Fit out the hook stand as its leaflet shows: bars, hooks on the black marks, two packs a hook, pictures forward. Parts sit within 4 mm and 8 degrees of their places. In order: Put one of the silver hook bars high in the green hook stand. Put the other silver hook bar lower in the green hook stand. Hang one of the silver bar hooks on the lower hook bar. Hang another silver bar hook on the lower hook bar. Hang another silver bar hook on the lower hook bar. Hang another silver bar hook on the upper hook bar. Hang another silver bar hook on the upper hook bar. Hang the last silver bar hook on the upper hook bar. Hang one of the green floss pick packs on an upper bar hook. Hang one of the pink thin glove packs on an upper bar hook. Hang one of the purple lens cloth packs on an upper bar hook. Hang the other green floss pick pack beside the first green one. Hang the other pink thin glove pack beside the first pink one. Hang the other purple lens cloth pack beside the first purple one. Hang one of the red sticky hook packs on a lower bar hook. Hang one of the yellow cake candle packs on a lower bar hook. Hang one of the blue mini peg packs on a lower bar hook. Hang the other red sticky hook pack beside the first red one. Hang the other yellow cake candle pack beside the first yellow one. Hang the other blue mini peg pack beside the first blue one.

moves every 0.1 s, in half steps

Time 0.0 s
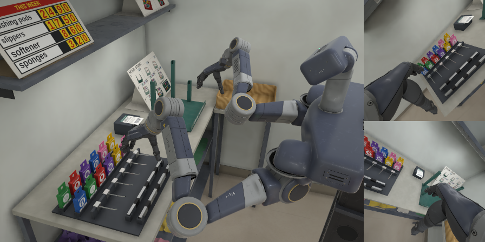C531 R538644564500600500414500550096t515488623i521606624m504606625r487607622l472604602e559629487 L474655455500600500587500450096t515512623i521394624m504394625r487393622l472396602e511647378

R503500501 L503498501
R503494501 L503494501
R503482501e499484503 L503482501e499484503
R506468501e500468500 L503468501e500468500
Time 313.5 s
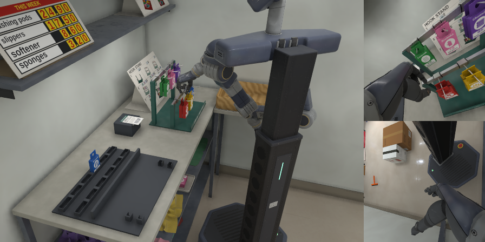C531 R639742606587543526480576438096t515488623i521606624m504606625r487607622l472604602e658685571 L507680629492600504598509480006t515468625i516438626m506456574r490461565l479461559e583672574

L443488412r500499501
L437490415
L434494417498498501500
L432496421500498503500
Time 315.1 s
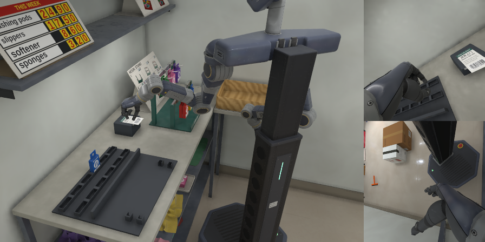C531 R638742606587543526480576438096t515488623i521606624m504606625r487607622l472604602e658685571 L442686564490599504598510480006t515468625i516438626m506456574r490460566l479460559e528676588

L427520428e419482487
L430520428e422480479
L431522427e426478473
L434522427e429478468
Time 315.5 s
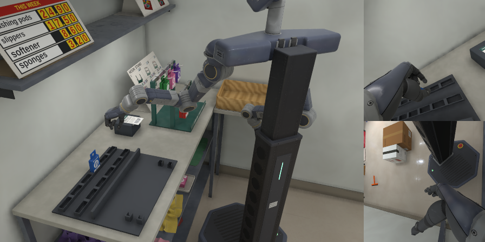C531 R638742606587543526480576438096t515488623i521606624m504606625r487607622l472604602e658685571 L426691548490599504598511481006t515468625i516438626m506456574r490460566l479460559e510671583

L436522426e432476463
L439522423
L443522425497498503500
L450520430
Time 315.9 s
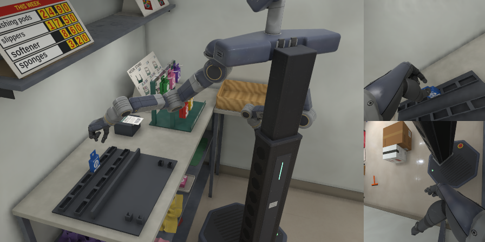C531 R638742606587543526480576438096t515488623i521606624m504606625r487607622l472604602e658685571 L412696531489599503598511482006t515468625i516438626m506456574r490460566l479460559e495665573

L460518442
L474514459
L486508477
L495502491
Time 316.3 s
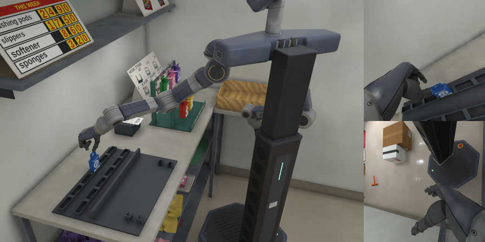C531 R638742606587543526480576438096t515488623i521606624m504606625r487607622l472604602e658685571 L405700521489599503598511482006t515468625i516438626m506456574r490460566l479460559e489662565

hold
L501498502501500502500
hold
hold
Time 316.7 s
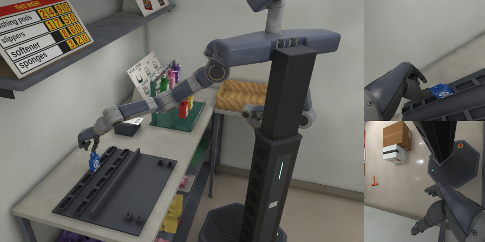C531 R638742606587543526480576438096t515488623i521606624m504606625r487607622l472604602e658685571 L404700521488599503598512482006t515468625i516438626m506456574r490460566l479460559e489662565

hold
hold
L506496501
hold
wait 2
